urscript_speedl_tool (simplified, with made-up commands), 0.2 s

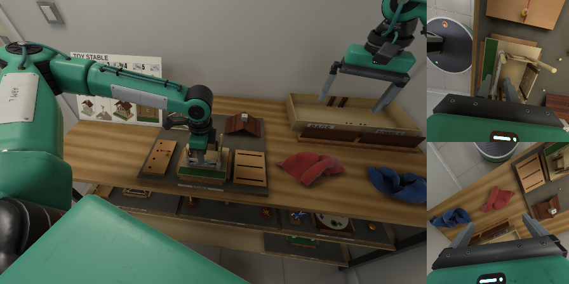R 339 260 387, 0 100 1, -90 0 44, 110. L -38 474 388, 0 100 0, 14 0 99, 30. Camera 574, 0 72 69, 100 0 0

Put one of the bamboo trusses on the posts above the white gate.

right: speedl(in_tool([0.000, 0.000, 0.000, 0.00, 0.00, 0.00]), a=5)
right: rq_move(0)
left: speedl(in_tool([0.051, 0.070, -0.191, 0.00, 0.00, 0.00]), a=5)
left: rq_move(186)
